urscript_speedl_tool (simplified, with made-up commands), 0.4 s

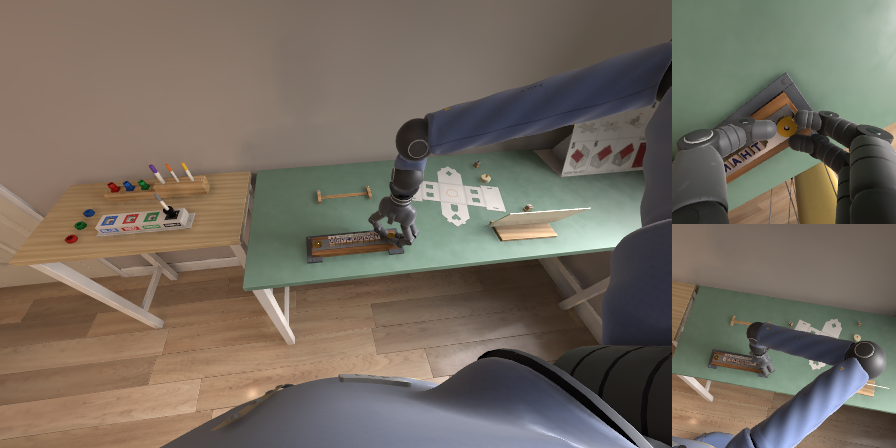R 177 669 476, 0 100 0, 84 0 -55, 16, tips 0 -20 157, 15 21 160, -15 17 158. Base. Camera 1499, 0 78 62, 100 0 0

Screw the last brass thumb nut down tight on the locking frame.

speedl(in_tool([0.001, 0.001, 0.001, 0.00, -0.01, 0.91]), a=5)
rq_move(255)
set_thumb([0.000, 0.027, -0.014])
set_index([0.000, -0.024, -0.010])
set_middle([0.000, -0.023, -0.008])
set_base([0.000, 0.000, 0.000])
